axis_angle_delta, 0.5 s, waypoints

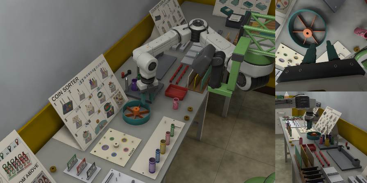R 774 97 113, 1 -1 -100, -62 -79 0, 34. Base. Camera 274 1164 1098, 36 -70 -62, -89 -45 -1

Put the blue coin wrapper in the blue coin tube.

position: -9.7 14.1 0.3; rotation: 0.65 0.75 0.09 0.3
base: 0.0 0.0 0.0
